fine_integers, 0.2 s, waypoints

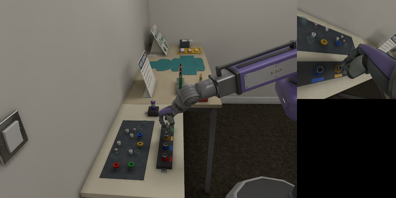R 625 196 73, 0 0 -100, 90 -44 0, 5, tips 14 36 122, 23 55 121, 6 58 122, -8 29 64, -17 31 56. Base. Camera 423 1030 671, 28 -84 -46, -96 -29 -6
62513,19647,7310,26653,16587,58,523,1416,3606,12167,2320,5457,12110,614,5802,12237,-754,2893,6427,-1657,3087,5636,0,0,0

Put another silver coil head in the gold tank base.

62501,19661,7098,26662,16591,-86,0,1569,4753,11756,2202,4958,11909,575,5251,11910,-781,2927,6301,-1651,3101,5764,10,-13,-1
